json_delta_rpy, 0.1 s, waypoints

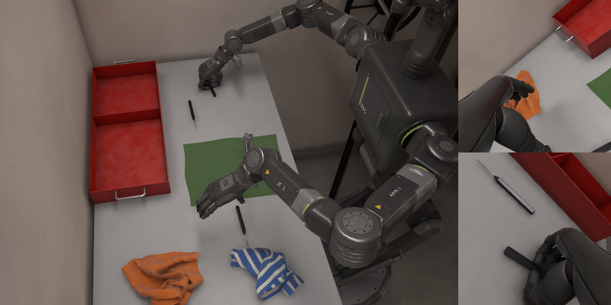R 454 -532 -4, 0 0 -100, 98 18 0, 2, tips 18 34 106, 19 58 107, 7 44 69, -10 40 62, -21 40 55. L 520 111 164, 0 0 -100, -100 0 0, 96, tips 15 12 123, 21 -106 124, 4 -106 125, -13 -107 122, -28 -104 102. Base. Camera 622 759 1234, -12 -61 -79, -98 18 0

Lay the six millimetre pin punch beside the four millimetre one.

{"right": {"position": {"x": -0.4, "y": 0.2, "z": -1.1}, "rotation": {"roll": 0.0, "pitch": 0.1, "yaw": 0.0}, "grip": 0.00, "thumb": {"thumb_x": 0.3, "thumb_y": 2.1, "thumb_z": -1.0}, "index": {"index_x": 0.4, "index_y": -2.9, "index_z": -1.2}, "middle": {"middle_x": 0.0, "middle_y": 0.0, "middle_z": -3.0}, "ring": {"ring_x": 0.0, "ring_y": 0.0, "ring_z": -1.8}, "little": {"little_x": 0.0, "little_y": -0.1, "little_z": -2.0}}, "left": {"position": {"x": 0.1, "y": 0.4, "z": -0.1}, "rotation": {"roll": -0.1, "pitch": 0.0, "yaw": 0.0}}, "base": {"forward": 0.6, "left": -0.5, "turn_left": 0.0}}
